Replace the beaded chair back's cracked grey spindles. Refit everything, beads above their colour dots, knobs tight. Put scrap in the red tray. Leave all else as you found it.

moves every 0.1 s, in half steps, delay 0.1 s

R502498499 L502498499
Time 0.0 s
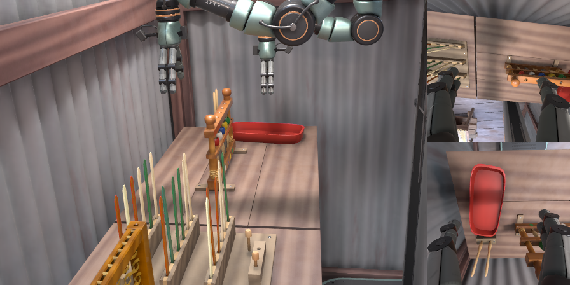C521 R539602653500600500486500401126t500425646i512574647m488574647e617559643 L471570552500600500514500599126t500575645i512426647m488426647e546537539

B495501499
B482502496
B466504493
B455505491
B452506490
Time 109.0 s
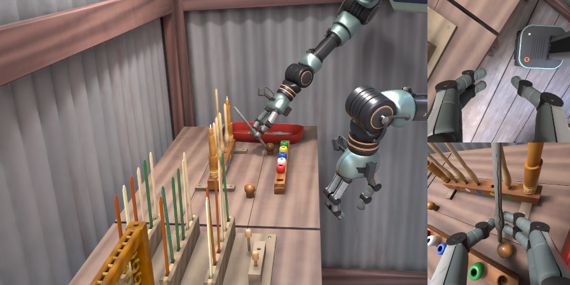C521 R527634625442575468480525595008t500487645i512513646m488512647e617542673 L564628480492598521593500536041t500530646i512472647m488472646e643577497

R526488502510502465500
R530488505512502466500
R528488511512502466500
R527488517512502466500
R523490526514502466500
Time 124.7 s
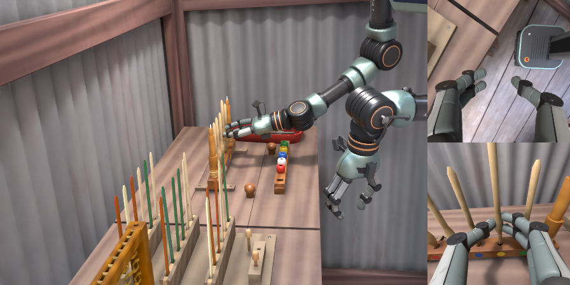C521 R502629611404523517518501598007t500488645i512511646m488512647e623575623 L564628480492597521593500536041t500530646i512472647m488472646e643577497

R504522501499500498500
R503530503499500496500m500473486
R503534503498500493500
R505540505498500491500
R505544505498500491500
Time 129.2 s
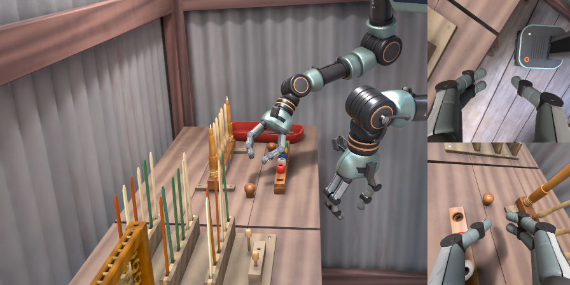C521 R524632570449570449415467540023t500480645i512519646m488520647e625573630 L564628480492598521593500536041t500530646i512472647m488472646e643577497

R512494476521472489500
R511496478521472489500
R513496479522474487500
R513496480522474487500
R513494480524474487500
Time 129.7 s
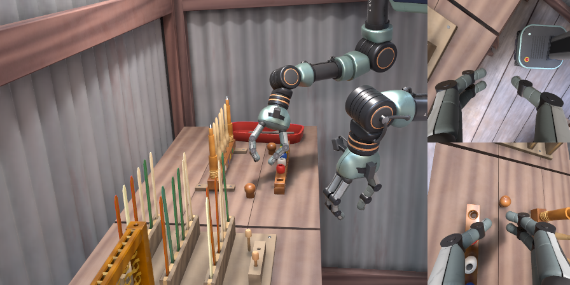C521 R528632563472585456404472507023t500480645i512519646m488520647e616577618 L564628480492598521593500536041t500530646i512472647m488472646e643577497

R515494481522474485500
R517492479522474485500
R519490480520472484500
R521488480521474482500
R519486482518478484500
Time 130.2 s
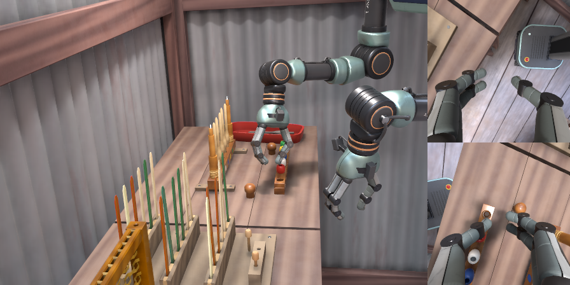C521 R532630559492594468403485480023t500480645i512519646m488520647e610578606 L564628480492597521593500536041t500530646i512472647m488472646e643577497

R516486483513480487500
R513488489509484490500
R510492494506490493500
R507494498
hold
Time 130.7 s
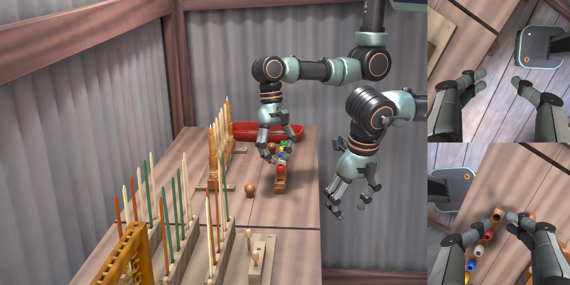C521 R536628555508598480407499463023t500480645i512519646m488520647e606577595 L564628480492597521593500536041t500530646i512472647m488472646e643577497

R502498500
hold
hold
hold
R500500502
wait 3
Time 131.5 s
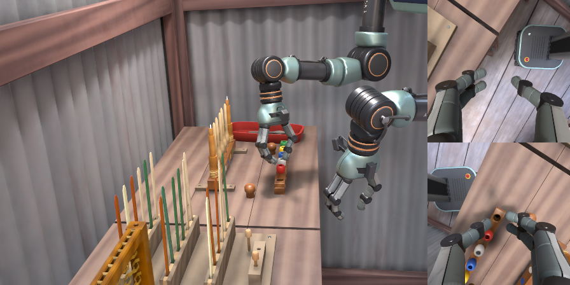C521 R536628555507598479407499463023t500480645i512519646m488520647e605577596 L564628480492597521593500536041t500530646i512472647m488472646e643577497

B500499497
B500497487
B499495473
R501500504500500500500 B499492459
B499490447
B499488438
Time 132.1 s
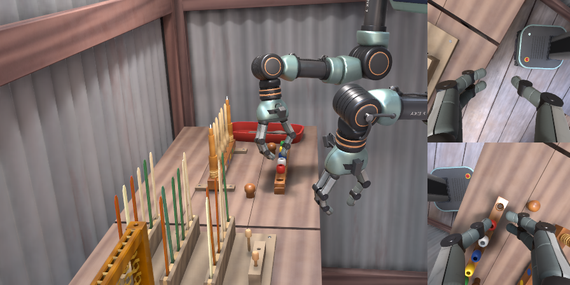C521 R535628568505598479404500472023t500480645i512519646m488520647e609577604 L557628490494597522596500527041t500530646i512472647m488472646e635577501

B498486431
R502498500 B498485428
B498486427
B498487430
B498487434
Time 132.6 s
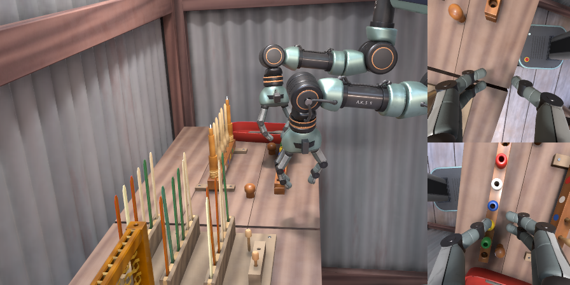C521 R541628606500598478400500499023t500480645i512519646m488520647e622577620 L542628525500598522600500501041t500530646i512471647m488472646e620577515

B499489442
B499491452
B499493464
B500496478
hold
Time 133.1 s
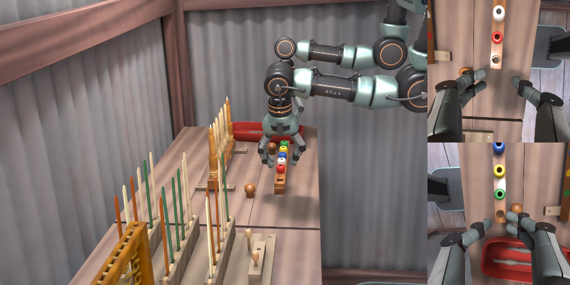C521 R551628630496598479401500517023t500480645i512519646m488520647e632577628 L537628551504598522598500482041t500530646i512472647m488472646e612577525

hold
hold
hold
hold
Rt500499500i500501500
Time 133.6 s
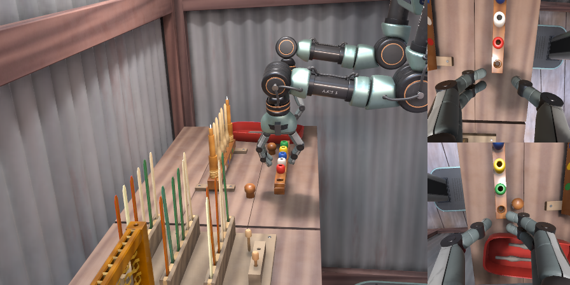C521 R551628630496598479402500518023t500480645i512519646m488520647e632577628 L536628551504597522598500482041t500530646i512472647m488472646e612577524

R500500500500496500500t500490500i500510500m500509499
R499500498500492502500
R495502497501484504500m500508500
R493506496503476505500i500503500
R491506496503472505500
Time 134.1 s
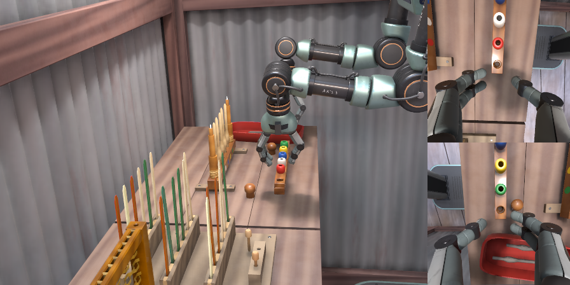C521 R550629630496598479400498509041t500470645i512529646m488528646e630577628 L536628551504597522598500482041t500530646i512472647m488472646e612577524

R489508495502468507500
R486508497502466507500
R488508497502466507500
R489508495502464507500
R489508495502466507500
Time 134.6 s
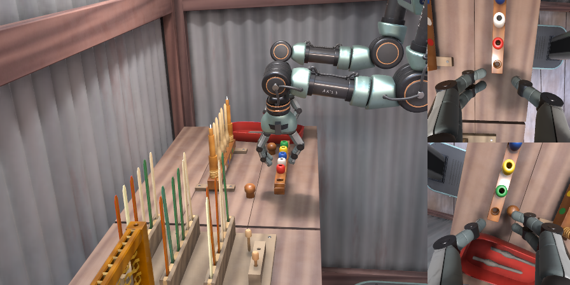C521 R547631629497598480402493481042t500470645i512529646m488529647e627576627 L536628551504597522598500482041t500530646i512472647m488472646e612577524

R487506495502466507500
R489508495501466506500
R489508495501466506500
R488508497502468507500
R487508495502466509500
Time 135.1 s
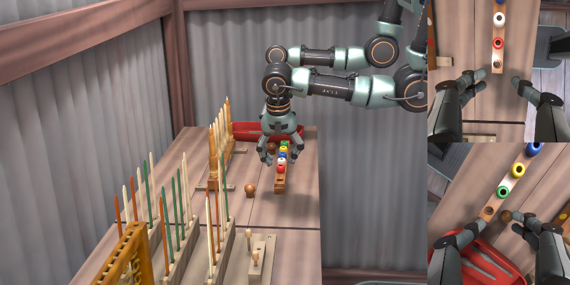C521 R543634628497598480414488450042t500470645i512529646m488529647e624575627 L536628551504597522598500482041t500530646i512472647m488472646e612577524

R489508495502466507500
R489506495502466507500
R489506495502466507500
R491508496502470507500
R490506498502474507500
